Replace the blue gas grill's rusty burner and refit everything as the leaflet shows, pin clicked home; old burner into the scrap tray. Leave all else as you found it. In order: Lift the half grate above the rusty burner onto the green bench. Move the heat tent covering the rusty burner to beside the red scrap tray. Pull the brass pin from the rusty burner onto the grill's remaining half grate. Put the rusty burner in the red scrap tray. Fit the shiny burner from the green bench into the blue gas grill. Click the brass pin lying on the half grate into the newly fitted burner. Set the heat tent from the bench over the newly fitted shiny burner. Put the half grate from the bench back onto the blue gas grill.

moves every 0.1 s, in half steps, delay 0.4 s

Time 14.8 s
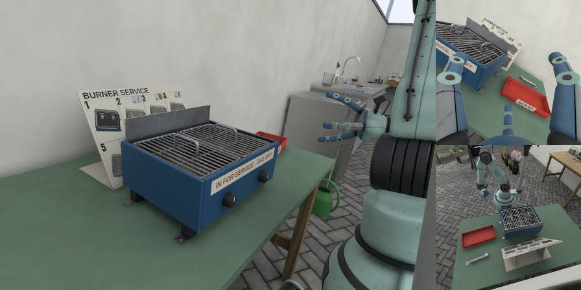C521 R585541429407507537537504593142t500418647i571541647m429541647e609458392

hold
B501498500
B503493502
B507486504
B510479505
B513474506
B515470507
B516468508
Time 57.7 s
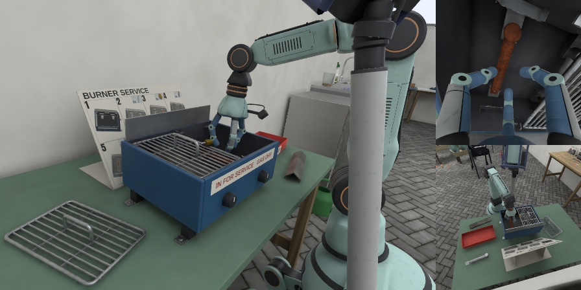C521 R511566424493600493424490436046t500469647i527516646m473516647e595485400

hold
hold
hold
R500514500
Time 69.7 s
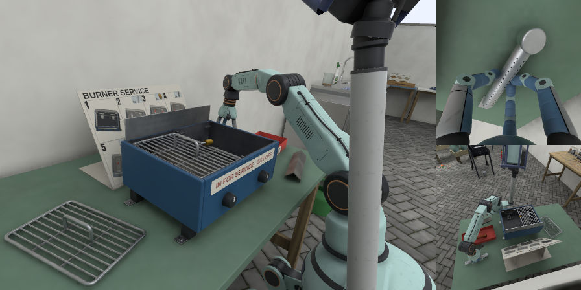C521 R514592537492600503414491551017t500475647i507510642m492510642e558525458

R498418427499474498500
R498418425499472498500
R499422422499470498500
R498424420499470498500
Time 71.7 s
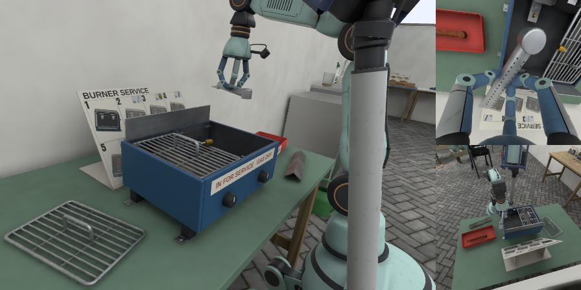C521 R512527445494600495421492440017t500476647i507510642m492510642e585486402

R498602461497486499500
R499606472497490499500
R501606483498494501500
R501598490
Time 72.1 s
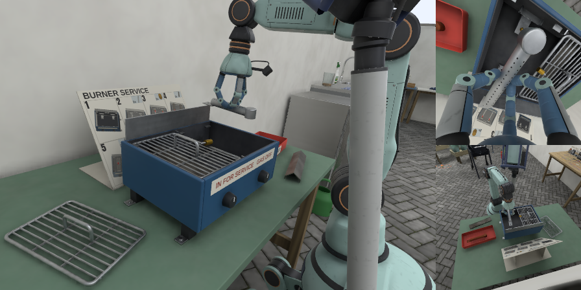C521 R512543430495600494434492425017t500476647i507510642m492510642e594485400

R500576493498498501500
R499552496
R502526499
hold
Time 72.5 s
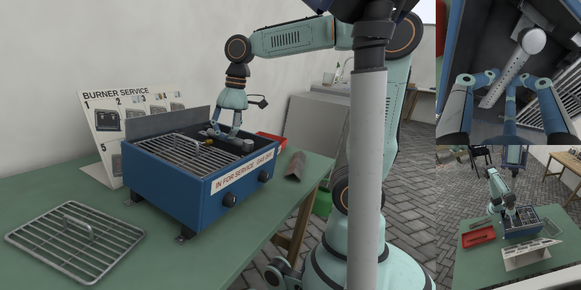C521 R511566425495600492438491422017t500476647i507510642m492510642e593485401

R500500500
hold
hold
hold
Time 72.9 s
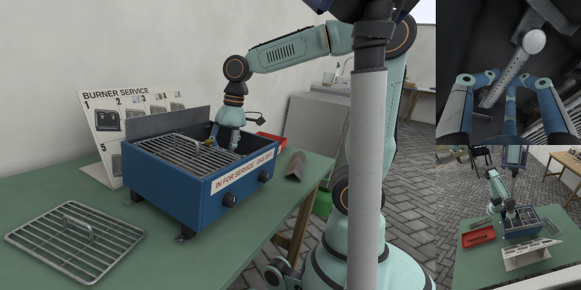C521 R511573425495600492438490422017t500476647i507510642m492510642e592485401

R501500502
R501506502498498501500
R503510501497498502500
R502510499497500502500
R500510500497500502500
R500510500
R500510500
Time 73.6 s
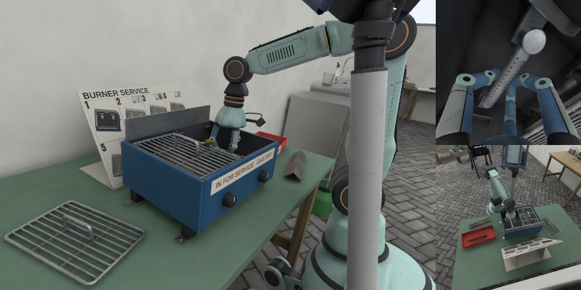C521 R511574425494599491439489421017t500476647i507510642m492510642e592485401

R502510499
R500510500
R500510500
R500510500
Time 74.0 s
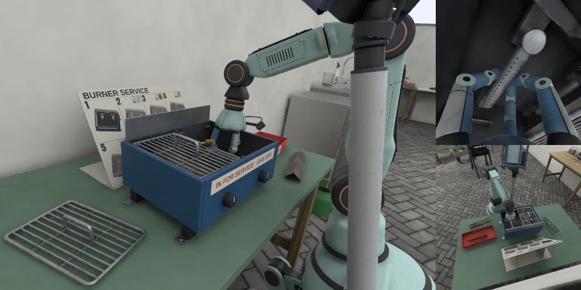C521 R511577425493599489439487422017t500476647i507510642m492510642e591485401

R500510500
R500500500
R500498500
hold
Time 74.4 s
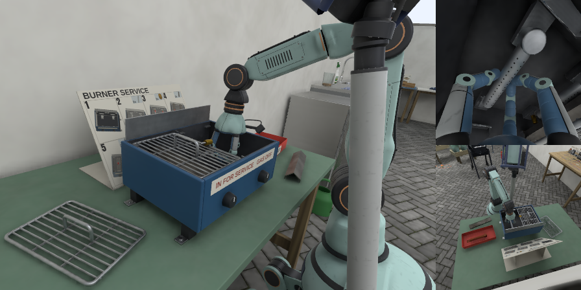C521 R511579425493599489439487422017t500476647i506510642m492510642e590485401

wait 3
Ri495493496m506493496
Rt500514494i497495497m504494497
Rt500506497i506500501m495499501
Rt500497499i517503504m486505504
Rt500494500i519504505m483506505
Rt500494500i518506504m482506504
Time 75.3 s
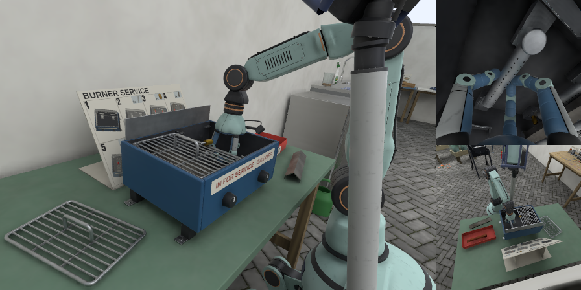C521 R511579425493599489439487422017t500476646i506511642m493511642e590485402

Rt500496501i512503502m490502502
Rt500499501i504501501m496499501
Ri500499500m500498500
Rt500501500i498499500
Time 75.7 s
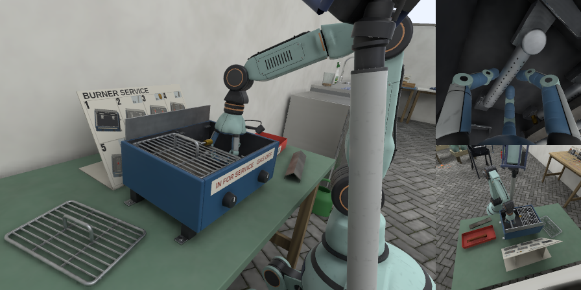C521 R511579425493599489439487422037t500472646i521514646m480515646e590485401

hold
R500490500
R500472500t500502500i498499500m501499500
R500456500500502500500t500506500i495497500m505498500
R499446498497508499500
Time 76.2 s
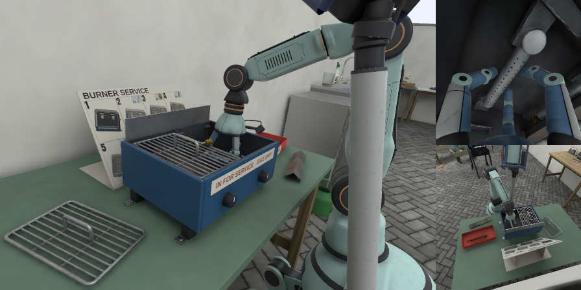C521 R511579425493599489439487422045t500470647i527515647m474515647e590485401

R498454497492520503500t500506500i495497500m505498500
R497468495487538506500t500504500i495497500m504497500
R497478495481550508500t500503499i496498499m503498499
R497484495478554507500t500508497i490494496m510494496
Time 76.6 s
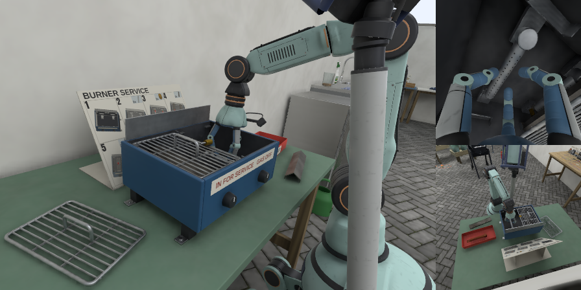C521 R511570425493599489437487423037t500475647i523513647m477514647e593485400

R496486493476558506500t500503499i496498499m504498499
R496486493473558506500t500499501i501501501m500500501
R496488493472556504500
R496488493468556502500
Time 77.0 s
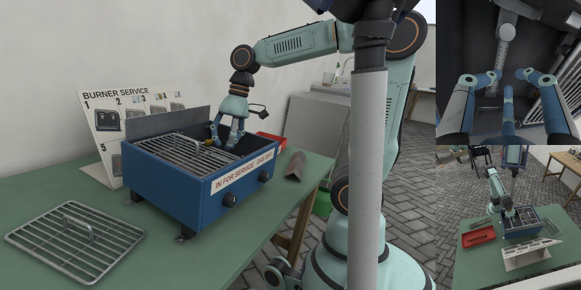C521 R510565423483596480416475451024t500480646i517510646m482510646e596485397

R496490493467554500500
R495490492466554499500
R495490492463552498500
R497492492462550496500
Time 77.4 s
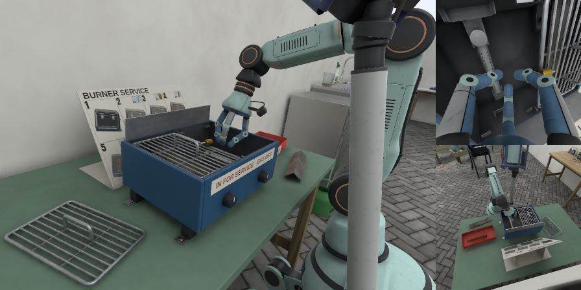C521 R509562422471591471406467491024t500480647i518510646m483510646e598484395

R496492493461548495500
R495492492459548496500
R493494490458546494500
R493494490454544492500
